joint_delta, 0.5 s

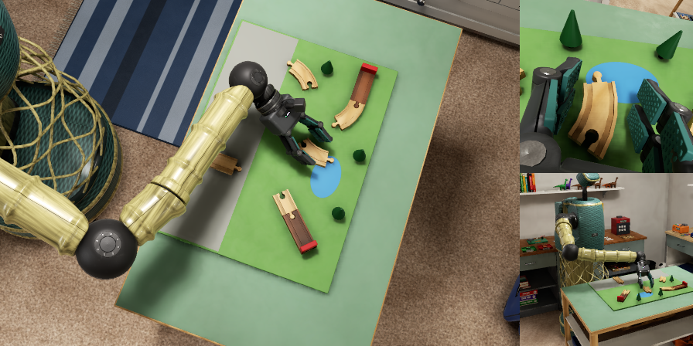R joints 78 22 87 93 21 91 99, 917 -25 52, 77 -34 -53, -40 -92 0, 60. Torso joints 600. Camera 840 -532 1409, -2 29 -96, 98 21 4

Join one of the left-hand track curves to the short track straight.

R496499497492496491502470
